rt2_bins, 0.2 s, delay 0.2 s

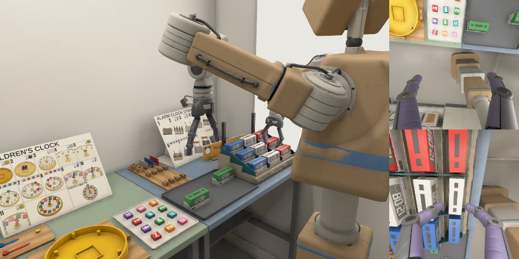R 413 -445 144, 9 0 -100, -99 15 -9, 43, tips 0 -30 146, 0 29 146. L 368 180 338, 0 0 -100, 0 -100 0, 126, tips 0 75 146, 0 -74 147. Base. Camera -135 852 636, 60 -75 -29, -79 -62 -3

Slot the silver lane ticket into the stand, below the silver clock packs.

0 118 121 147 129 129 119 77 128 119 128 128 137 128 128 128 128 128 128 128 0 128 128 128 128 128 128 128 128 128
